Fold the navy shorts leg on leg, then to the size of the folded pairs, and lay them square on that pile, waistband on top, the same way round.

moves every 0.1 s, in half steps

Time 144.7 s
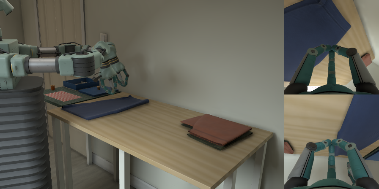C517 R461599587521596519462490592003t500491647i508504647m491505647e438549507 L472603651538592504578466553003t500509647i508495646m492495646e382553670

R561496464501510490500 L505492471490474499500
R555498466501508492500 L505490471490476499500
R551498469501508492500 L505492473490478499500
R545498471501508492500 L504492476492482499500
R540496476501508492500 L502494482492484499500
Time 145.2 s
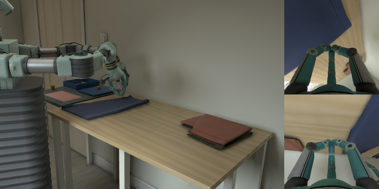C517 R474599580529594519468491594003t500491647i508504647m491505647e438549502 L474602645538592503567470568003t500509647i508495646m492495646e385553667

R525496485 L501494486496490498500
hold
R500498498
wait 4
R496496500 L496498500
hold
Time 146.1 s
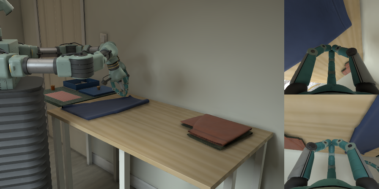C517 R476599579530594518469492595003t500491647i508504647m491505647e438549501 L474601644538592503565471570003t500509647i508495646m492495646e385553666

hold
hold
hold
B501498503
B504493514
B508485529
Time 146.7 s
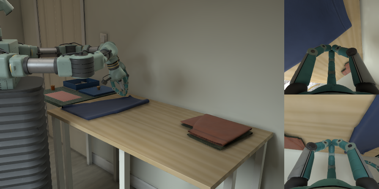C517 R476598581530593519468492594003t500491647i508504647m491505647e440549502 L473601646538592504564471571003t500509647i508495646m492495646e384553666

B513476544
B518469556
B522465566
B524462573
B524460577
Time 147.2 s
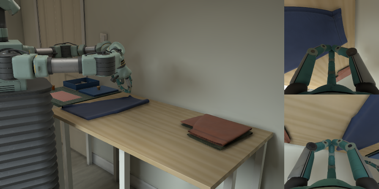C517 R482599600525594525449491586003t500491647i508504647m491505647e462549516 L466601663537592512548471583003t500509647i508495646m492495646e374553665

B524460577
L496496498 B523462573
B521465565
B517470556
B513477543
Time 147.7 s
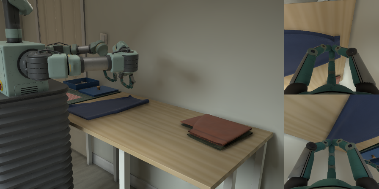C517 R482599624519594530430491571003t500491647i508504647m491505647e484549538 L452602681533592520526471592003t500509647i508495646m492495646e362553661

B509485529
B504493513
hold
hold
hold
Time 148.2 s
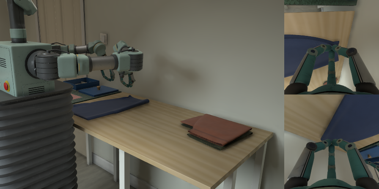C517 R481598630517593531426492567003t500491647i508504647m491505647e488549543 L447601685532592522521471593003t500509647i508495646m492495646e359553660

hold
hold
hold
hold
hold
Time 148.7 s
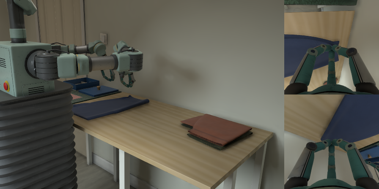C517 R481599630517594531426491567003t500491647i508504647m491505647e488549543 L448602685532592522522471593003t500509647i508495646m492495646e360553660

hold
hold
hold
Lt500511499
Lt500513500
Lt500527506
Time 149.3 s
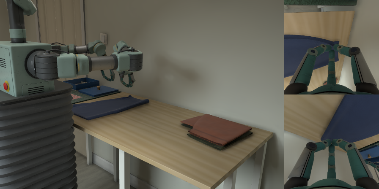C517 R481598630517594531426492567003t500491647i508504647m491505647e488549543 L448601685532592522521471593008t500517646i508495646m492495646e359553660

Lt500527505
Lt500527503
Lt500525499
Lt500524497
Lt500523495
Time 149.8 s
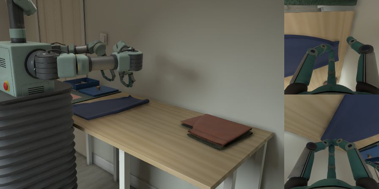C517 R481598630517594531426492567003t500491647i508504647m491505647e488549543 L448601685532592522521471593035t500557650i508495646m492495646e360553660

Lt500515496
Lt500508498
hold
hold
Rt500489498i501501500
Rt500486501
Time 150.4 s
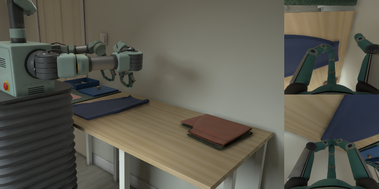C517 R481598630517594531426492567004t500489646i508504647m491505647e488549543 L448601685532592522521471593045t500573647i508495646m492495646e359553660

Rt500473506
Rt500473505
Rt500473503
Rt500474499
Rt500475497
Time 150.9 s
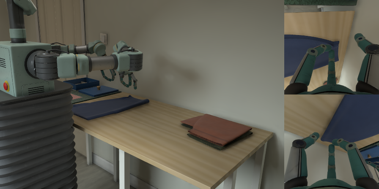C517 R481598630517594531426492567031t500450651i509505647m491505647e488549543 L448601685532592522521471593045t500573647i508495646m492495646e359553660

Rt500478496
hold
Rt500493498
hold
hold
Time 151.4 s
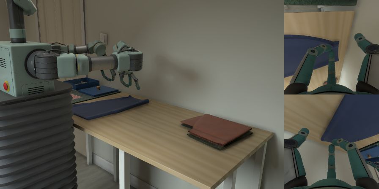C517 R481598630517594531426492567045t500428647i509505647m491505647e488549543 L448601685532592522521471593045t500573647i508495646m492495646e359553660

R505500508 L508500495498494498500
R512504517502500498500 L519502494496488496500
R517508526 L529506491495484492500
R519510530504500498500 L535506492495482492500
R522512534504500498500 L537508490493478491500
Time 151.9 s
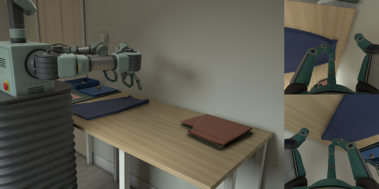C517 R485600635518593532426492567045t500428647i509505647m491505647e486550546 L453603684533592522511473596045t500573647i508495646m492495646e363555658

R524512536504500498500 L539508490493476491500
R524514538506500497500 L539510490493474489500
R526514540506500497500 L541510490493474489500
R526518540506500495500 L543512490491472489500
R526518540 L545514487491470489500
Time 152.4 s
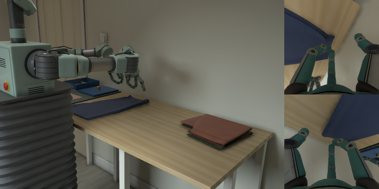C517 R491604644520592535426491566045t500428647i509505647m491505647e482554552 L463606682536591523489480597045t500573647i508495646m492495646e372558654

R524520540506500495500 L543516490491468487500
R524520540 L541518490491468487500
R524524538506500495500 L539520490489466487500
R522524536506500495500 L537520490488466485500
R521524530508502495500 L533522491488464485500
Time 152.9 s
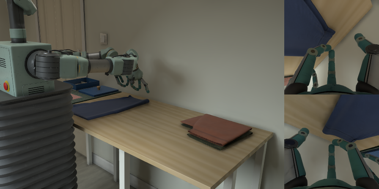C517 R497610653522590538426491566045t500428647i509505647m491505647e476557559 L473611681538589525463491592045t500573647i508495646m492495646e381562647

R519524528508502495500 L531524491490464485500
R515526525506500495500 L527522491491464487500e537510468
R512526521506500495500 L523524494489466487500e533510468
R508528515506500495500 L518522496488466485500e526512475
R507526511506500495500 L514524495488466485500e522516478
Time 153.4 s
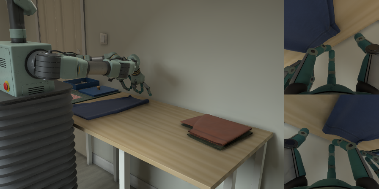C517 R500617659525587542426490566045t500428647i509505647m491505647e471562564 L479617680541587527439504579045t500573647i508495646m492495646e387565642

R503526508506500497500 L508524495491470489500e516510480
R500526504504500498500 L504524496493476491500
R498526500 L502522496
R498524500 L500524498
R498524498 L498524498
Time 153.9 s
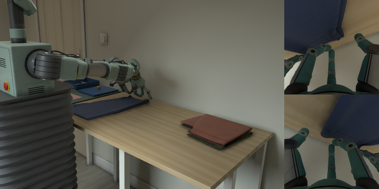C517 R501623660526586543425490566045t500428647i509505647m491505647e469566566 L480623680541586529429510570045t500573647i508495646m492495646e388568640

R498524498 L498524498
R498522498 L498522498
R498522496 L498522496
R498520496 L496522496
R495520494 L496520496
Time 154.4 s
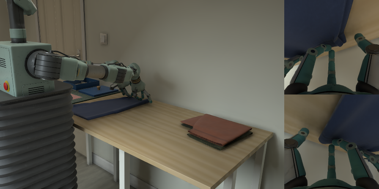C517 R501629661526586543425490566045t500428647i509505647m491505647e467569567 L481629680541586529429510570045t500573647i508495646m492495646e390571638

R496516496 L496516496
R496512496 L496512496
R498506496 L496506496
hold
hold
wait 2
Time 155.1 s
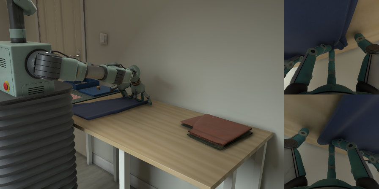C517 R501632661526586543425490566045t500428647i508505646m491505647e465571568 L481632680541586529429510570045t500573647i508495646m492495646e391573637

hold
R495496492 L493496495
hold
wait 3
R498498496 L496498496
R498500496
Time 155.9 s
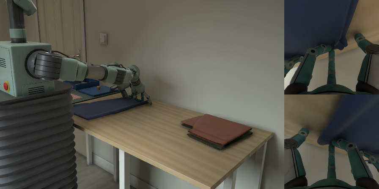C517 R501632661526586543425490566045t500428647i508506646m491505647e466571567 L481632680541586529429510570045t500573647i508495646m492495646e390573637

R498500498 L496500496
R498500498
R498502498 L498500496
hold
R498502496
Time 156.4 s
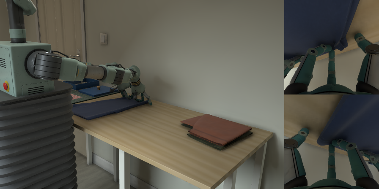C517 R501632661526586543425490566045t500428647i507505646m491505647e464571568 L481632680541586529429510570044t500573647i507495646m492495647e391573636

Ri501500501
L498498498
Rt500496499
Rt500492499
Rt500492499
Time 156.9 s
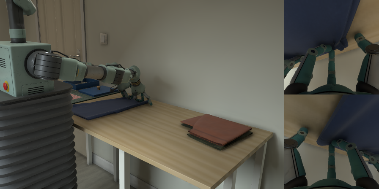C517 R501632661526586543425490566047t500424646i507505646m491505647e464571569 L481632680541586529429510570044t500573647i507496646m492495647e391573636

Rt500501500
Rt500506501
hold
Rt500503500
Rt500501500 L496500498
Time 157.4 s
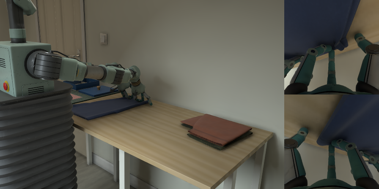C517 R501632661526586543425490566045t500426647i507505646m491505647e464571569 L481632680541586529429510570044t500573647i507496646m492495647e391573636

Rt500497500
Rt500499500
Rt500501500
Rt500503500
L496500496
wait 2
Lt500501500
Lt500503500
Lt500507499
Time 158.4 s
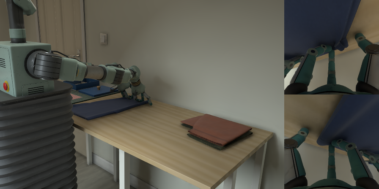C517 R501632661526586543425490566045t500427647i507505646m491505647e464571569 L481632680541586529429510570045t500575647i507495646m492495647e392573635

Lt500509498
Rt500499500 Lt500503499
Rt500496500 Lt500485501
Rt500499500 Lt500469505
Rt500501500 Lt500468504
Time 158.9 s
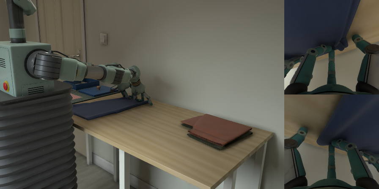C517 R501632661526586543425490566046t500425647i507505646m491505647e464571569 L481632680541586530429510570037t500561649i507495646m492495647e392573635

Lt500468500
L498502496t500468496
Lt500469493
Rt500498500 Lt500477495
Rt500494500 Lt500484498
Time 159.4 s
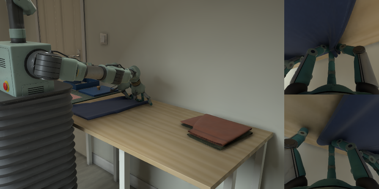C517 R501632661526586543425490566046t500426646i507505646m491505647e464571569 L481633680541586530429510570008t500519644i506495646m492495647e392573635

Rt500499500 Lt500493501
Rt500499500 Lt500498502
Rt500503500
Rt500503500
hold
Rt500501500
Rt500511500
Rt500533502
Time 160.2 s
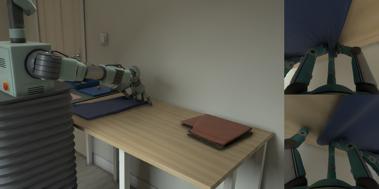C517 R501632661526586543425490566044t500428647i506505646m491505647e464571569 L481632680541586530429510570008t500517647i506494646m491494647e392573635

Rt500530502
Rt500529499
Rt500526497
Rt500522498
Rt500517500
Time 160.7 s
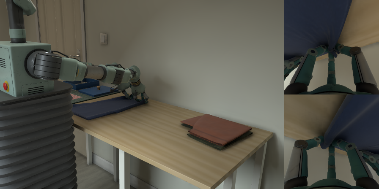C517 R501632661526586543425490566014t500473647i507505646m491505647e464571569 L481632680541586530429510570008t500517647i506494646m491494647e392573635

Rt500514499
Rt500509499
Rt500505499
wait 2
Rt500502499i498496501m504497500 Lt500494500i498503501m505503500
hold
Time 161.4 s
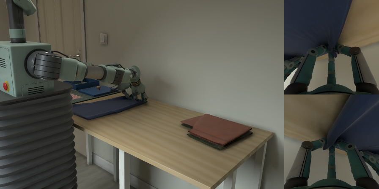C517 R502632661527586543425490566009t500481648i506506647m492505647e464571569 L481632680541586530429510570006t500516648i506494646m492495648e392573635

Ri497496500m505496499 Lt500499500
Ri496495500m506496499 Li496505500m507505499
Ri495495499m507496499 Lm507505498
Ri498497499m504498498 Li495505499
Rt500515494i485489489m518490488 Lt500484493i486510490m518510488
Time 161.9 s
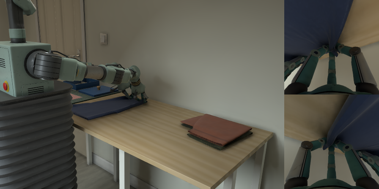C517 R501632661526586544425490566006t500480648i504504648m493503649e464571569 L481632680542586530429510570005t500518648i504496648m492497650e392573635

Rt500526486i472483475m530483474 Lt500473486i474517477m531516474
Rt500532480i465478464m538479463 Lt500466478i466521463m539521460
Rm537480463 Lt500468479i467521465m539520462
Rt500529482i466479465m537480464
Lm538520462
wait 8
R497496492 L494494497
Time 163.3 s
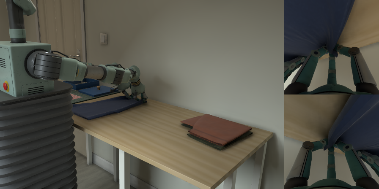C517 R501632661526586544425490565001t500485646i503503647m494502648e464571569 L481633680542586529429510570001t500514647i502496646m493498649e392573635

R497490490502500502500 L491488495500500498500
R495484486 L489482493498500496500
R492480485504500504500 L487478491
R490474483504500504500 L485472488496500496500
R488470481504498504500 L482470486495502494500
